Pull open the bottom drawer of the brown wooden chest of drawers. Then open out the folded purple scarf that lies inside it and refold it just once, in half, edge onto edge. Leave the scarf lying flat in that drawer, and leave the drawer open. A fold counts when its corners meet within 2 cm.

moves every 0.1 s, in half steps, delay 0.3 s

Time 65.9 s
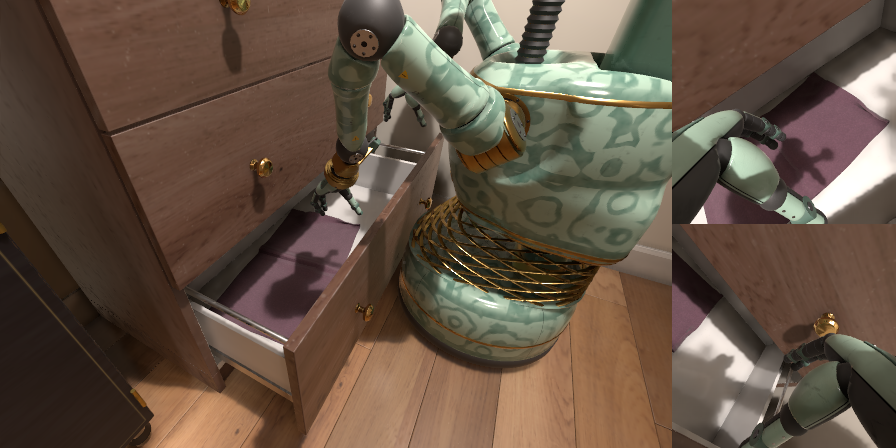C537 R540563447521596518421506561081t513490603i518589604m503590605e571498473 L501598399534593513586474457079t512506604i518415605m503415605e510504355

R502460499e498460501 L500460500e499460502
R500460500e498462501 L502460499e499462502
R500462500e498462501 L502460499e498462501
R502460501e498462501 L502460499e499462502
R502460501e499462502 L500460500e499462502
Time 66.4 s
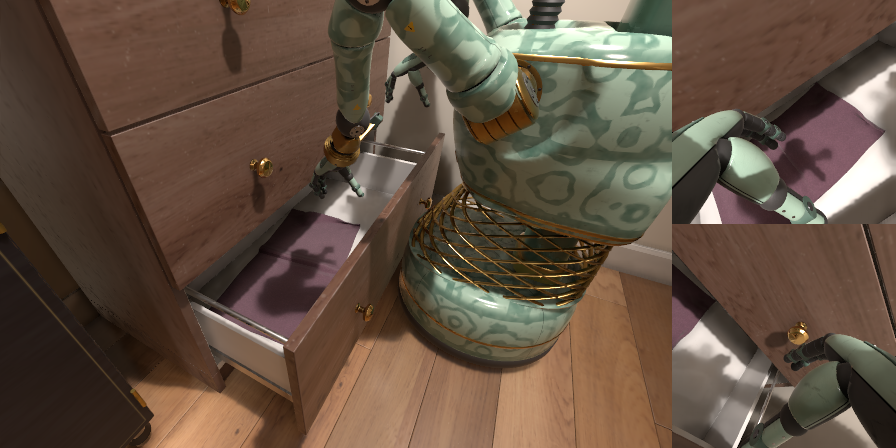C537 R540553447521596518421506561081t513490603i518589604m503590605e571489473 L501587399534593513586474457079t512506604i518415605m503415605e510495355

R502462499e498462501 L500460500e499462502
R502462499e498462501 L502460499e499462502
R502466499e496462499 L502466499e494468502
R502478499e492470500 L502478501e487480500
R500490500e492486500 Le490494501
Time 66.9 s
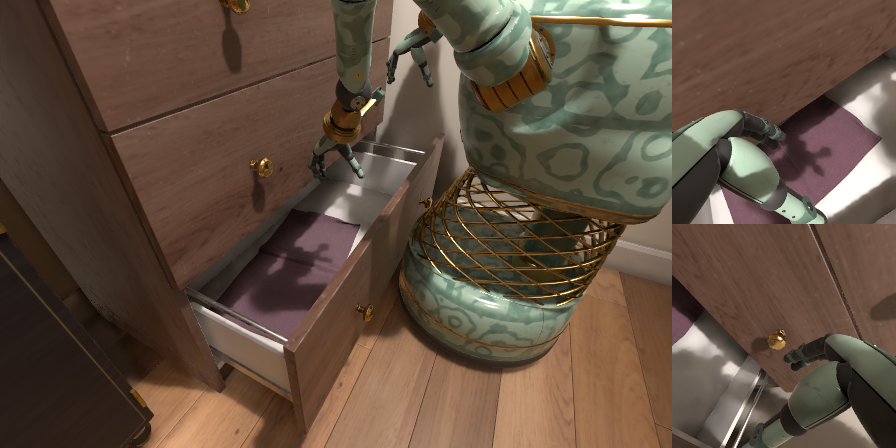C537 R540541447521596518421506561081t513490603i518589604m503590605e571476473 L501575399534593513586474457079t512506604i518415605m503415605e510482355

L500498500
R502500501
hold
hold
hold
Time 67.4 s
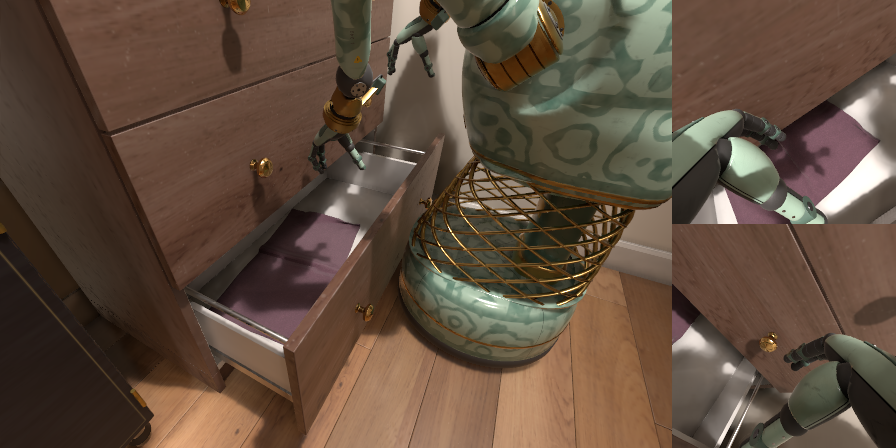C537 R540538447521596518421506561081t513490603i518589604m503590605e570472473 L501573399534593513586474457079t512506604i518415605m503415605e508479355

hold
hold
hold
hold
hold
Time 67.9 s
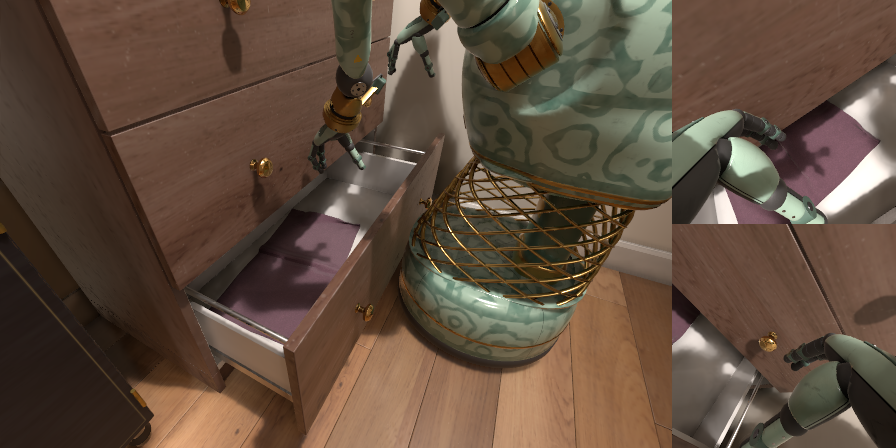C537 R540538448521596518421506561081t513490603i518589604m503590605e570472473 L501573399534593513586474457079t512506604i518415605m503415605e509479355

hold
hold
hold
hold
hold
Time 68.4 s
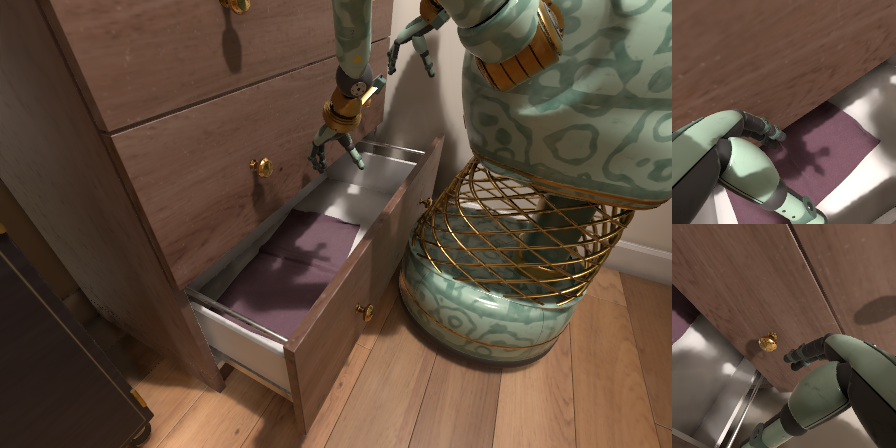C537 R540538448521596518421506561081t513490603i518589604m503590605e570472473 L501573399534593513586474457079t512506604i518415605m503415605e509479355

done
